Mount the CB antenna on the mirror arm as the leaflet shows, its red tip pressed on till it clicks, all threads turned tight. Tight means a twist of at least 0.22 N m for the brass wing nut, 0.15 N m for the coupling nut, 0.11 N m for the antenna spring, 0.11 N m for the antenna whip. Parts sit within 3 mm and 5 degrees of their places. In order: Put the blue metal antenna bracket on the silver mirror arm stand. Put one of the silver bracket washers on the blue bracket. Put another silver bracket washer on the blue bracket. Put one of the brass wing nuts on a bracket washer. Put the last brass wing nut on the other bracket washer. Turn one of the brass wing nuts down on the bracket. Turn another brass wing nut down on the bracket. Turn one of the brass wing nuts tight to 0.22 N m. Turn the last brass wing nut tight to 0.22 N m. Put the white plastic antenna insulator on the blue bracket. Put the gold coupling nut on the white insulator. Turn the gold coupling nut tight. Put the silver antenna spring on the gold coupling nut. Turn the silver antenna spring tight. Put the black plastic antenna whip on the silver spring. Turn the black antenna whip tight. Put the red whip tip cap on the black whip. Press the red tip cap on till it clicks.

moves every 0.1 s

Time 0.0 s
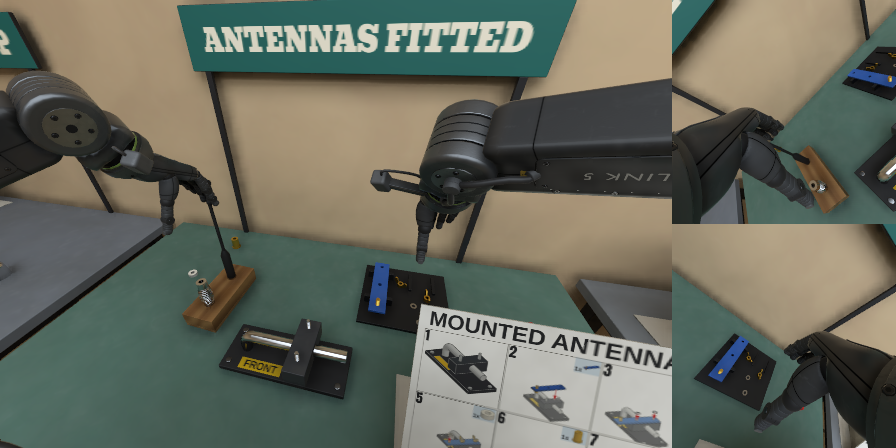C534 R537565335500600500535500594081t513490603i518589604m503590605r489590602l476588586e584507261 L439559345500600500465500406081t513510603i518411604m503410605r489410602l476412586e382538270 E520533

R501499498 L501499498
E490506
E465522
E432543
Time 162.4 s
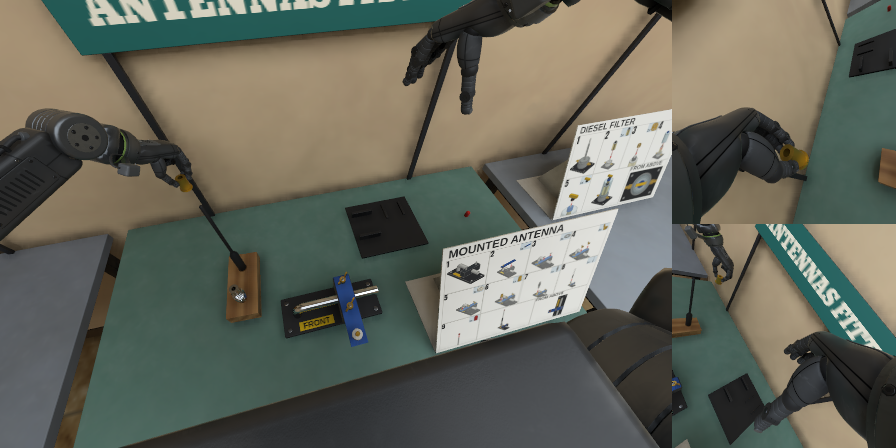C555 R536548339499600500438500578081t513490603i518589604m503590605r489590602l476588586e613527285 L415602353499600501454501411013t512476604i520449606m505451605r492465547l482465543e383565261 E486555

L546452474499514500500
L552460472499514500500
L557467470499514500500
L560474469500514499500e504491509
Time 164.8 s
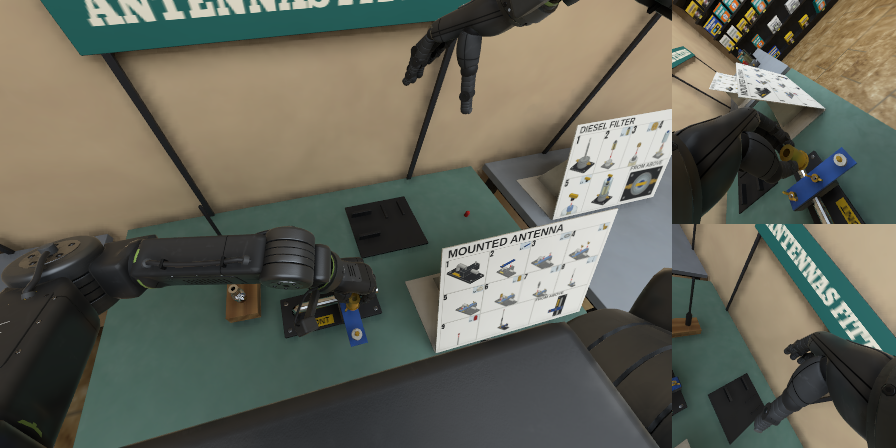C555 R536548339499600500438500578081t513490603i518589604m503590605r489590602l476588586e613527285 L510623289500600500402500481013t511476604i519449606m505451605r491464547l482465543e412583282 E486555

L510558474500509500500
L507550481500507500500
L503540488
L501525494
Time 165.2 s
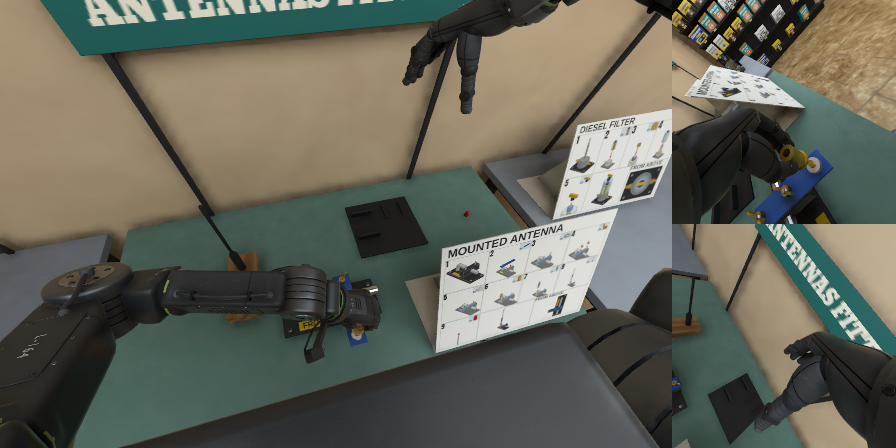C555 R536548339499600500438500578081t513490603i518589604m503590605r489590602l476588586e613527285 L513640282500600500401500489013t511476604i519449606m505451605r491464547l482465543e415593278 E486555

hold
L499504498
hold
hold
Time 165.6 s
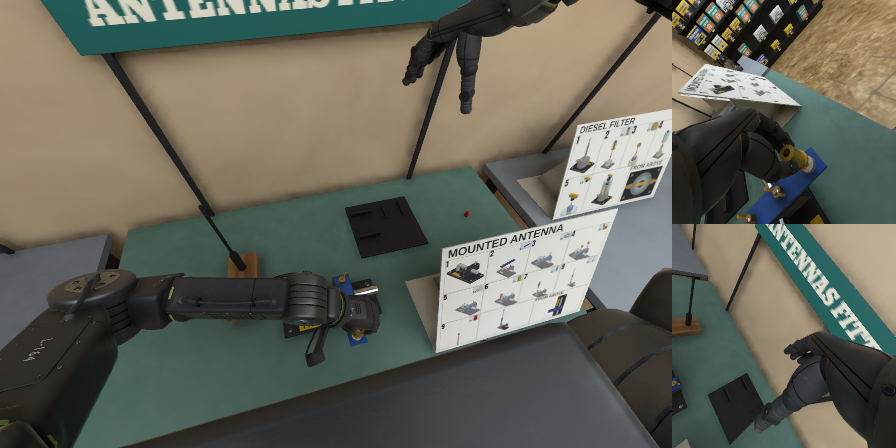C555 R536548339499600500438500578081t513490603i518589604m503590605r489590602l476588586e613527285 L513643282500600500401500490013t511476604i519449606m505451605r491464547l482465543e415594277 E486555

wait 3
L499499500
hold
hold
L499500499
Lt501486496i499511496
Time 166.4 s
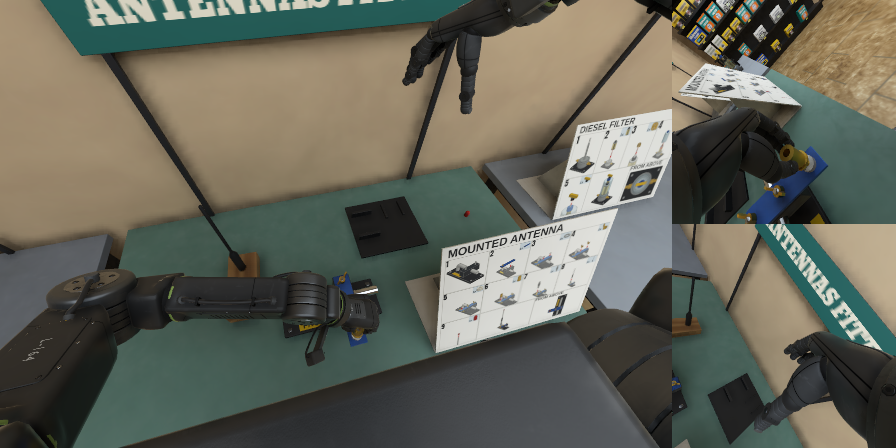C555 R536548339499600500438500578081t513490603i518589604m503590605r489590602l476588586e613527285 L513643282500600500401500490013t511476604i519449606m505451605r491464547l482465543e415594277 E486555

hold
hold
L499501499498501498500e497496501
L498502499496501496500e495496500
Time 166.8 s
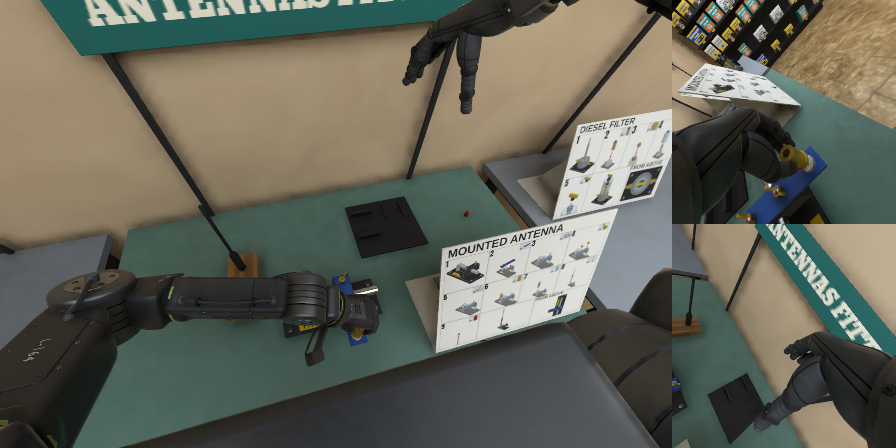C555 R536548339499600500438500578081t513490603i518589604m503590605r489590602l476588586e613527285 L513644282500600500401500490013t510476604i521450606m505451605r491464547l482465543e415594277 E486555

L498503500496500496500
hold
L499503499t503486496i497510496
L500504499
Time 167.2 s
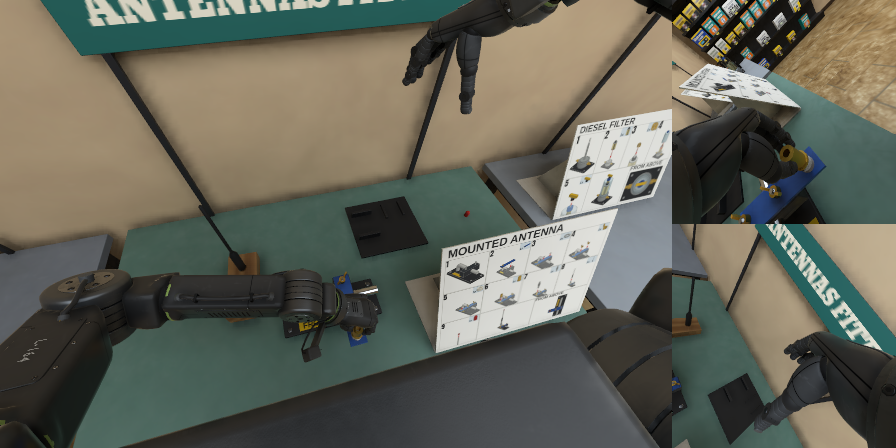C555 R536548339499600500438500578081t513490603i518589604m503590605r489590602l476588586e613527285 L513645282504600496401503490013t510476604i520450606m505451605r491464547l482465543e414594277 E486555

L500506498
L499507498
hold
hold
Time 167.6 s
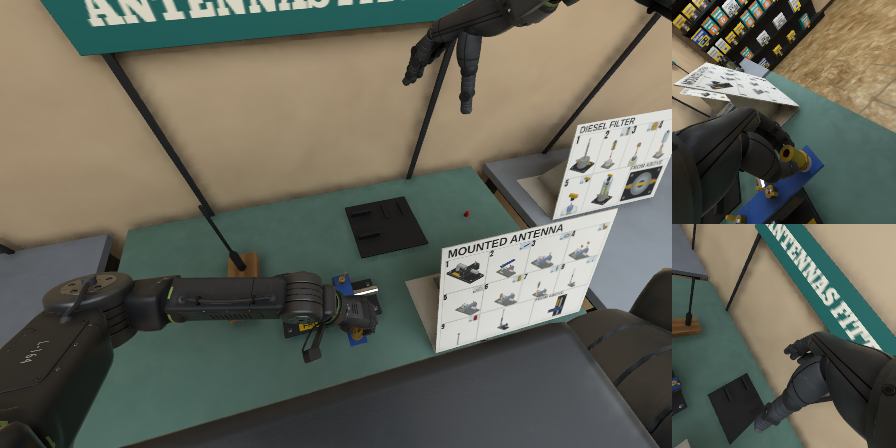C555 R536548339499600500438500578081t513490603i518589604m503590605r489590602l476588586e613527285 L513647282504600496401503490013t511476604i519450606m505451605r491464547l482465543e414595276 E486555

L499500499
hold
hold
L499500499500518500500
L499500498500537500500
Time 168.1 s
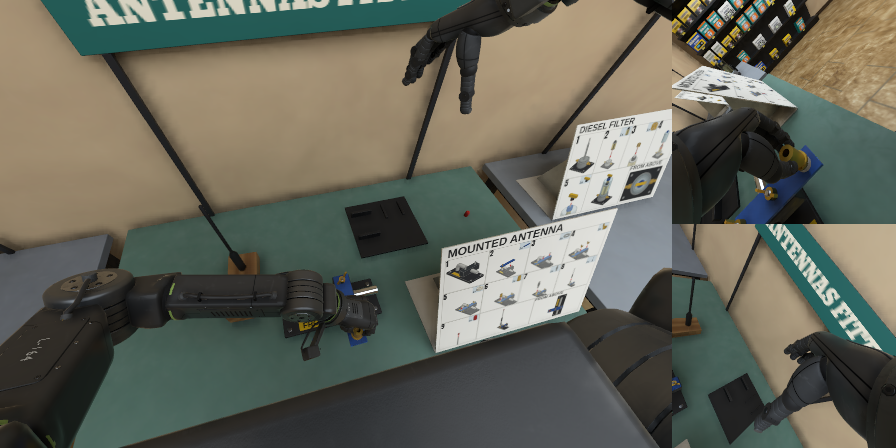C555 R536548339499600500438500578081t513490603i518589604m503590605r489590602l476588586e613527286 L513647282503600496400503499013t511476604i519450606m505451605r491464547l482465543e415594277 E486555

L499500499500551500500t504486496m500505498e524464536
L499500499500556500500
L499500498500557500500
L499500497500558499500
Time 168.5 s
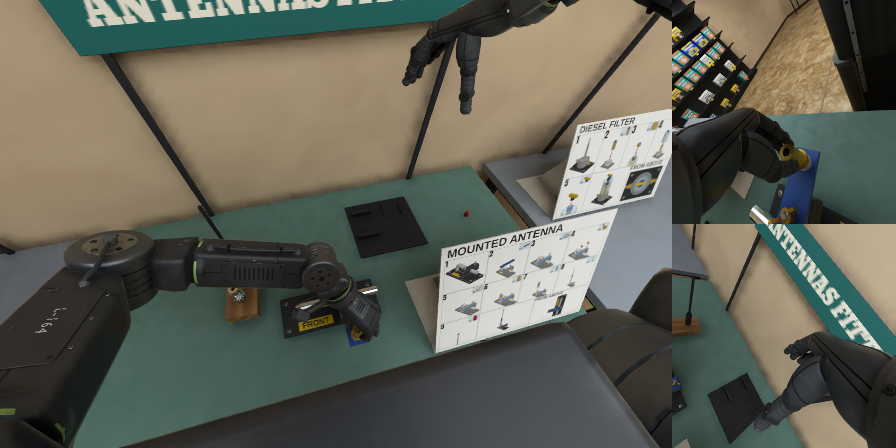C555 R536548339499600500438500578081t513490603i518589604m503590605r489590602l476588586e612527285 L512647282499600496418502557013t513476604i519449606m505451605r491464547l482465543e423584287 E486555

L499500497499558499500t501487496i498513495
L498500497499556500500e549493514
L498500498499541500500
hold
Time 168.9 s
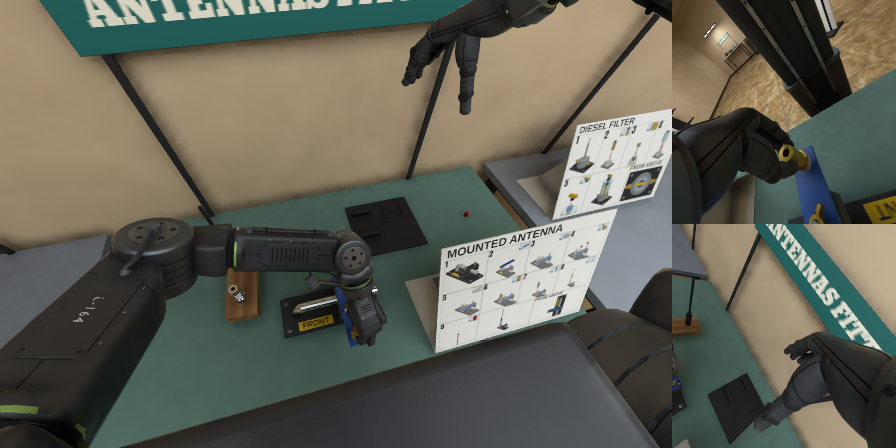C555 R536548339499600500438500578081t513490603i518589604m503590605r489590602l476588586e612527285 L512647281497600496461503592013t512476604i519449605m505451605r491464547l482465543e437583291 E486555

hold
hold
L498500499
hold
Lt501493498i500506498m500502499
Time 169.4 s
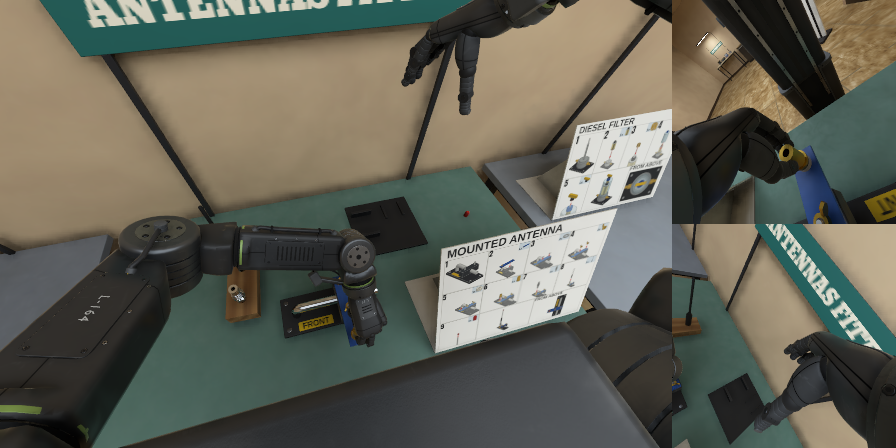C555 R536548339499600500438500578081t513490603i518589604m503590605r489590602l476588586e612527286 L512647281497600496465503593013t512476604i519449605m505451605r491464547l482465543e439583292 E486555

Lt501500500i500501500m500501500
Lt500501500i500499500m500499500
Lt500502500i499498500m500498500
Lt500502500i499498500m500498500
Lt500503500i500497500m500497500
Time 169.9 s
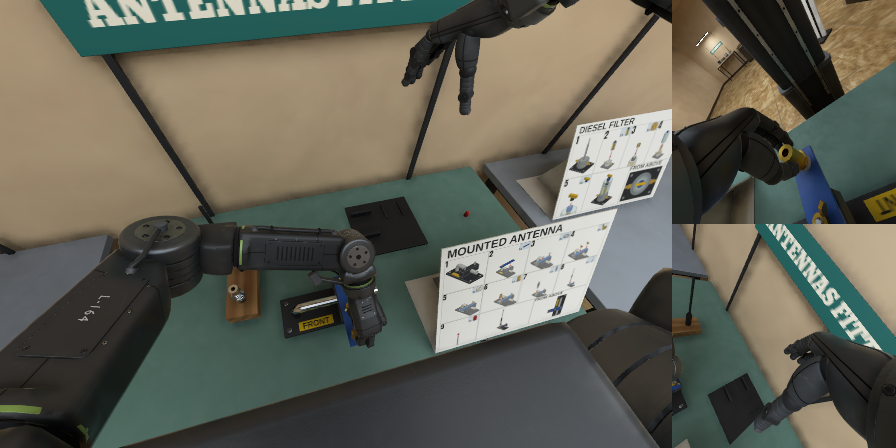C555 R536548339499600500438500578081t513490603i518589604m503590605r489590602l476588586e612527285 L512647281497600496465503593018t512479604i519447606m505449606r491464547l482465543e439583292 E486555

Lt500505500i500493499m500490499r500502502l500500502
Lt501503500i501494499m500489499r500501503l500501503
Lt501501500i501495500m501493500r500502506l501502505
Lm501498500
